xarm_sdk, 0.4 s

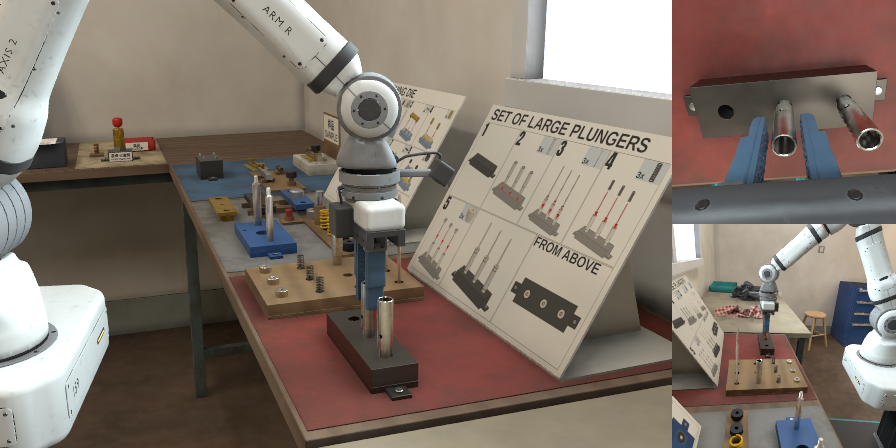R 528 -64 77, 0 0 -100, 18 -98 0, 25. Camera 403 -899 392, 10 96 -26, 99 -11 -2
arm.set_servo_cartesian([528.1, -64.1, 77.4, -179.9, 0.1, 10.6])
arm.set_gripper_position(195)

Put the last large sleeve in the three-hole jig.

arm.set_servo_cartesian([528.1, -62.6, 98.3, -179.9, 0.0, 10.6])
arm.set_gripper_position(235)
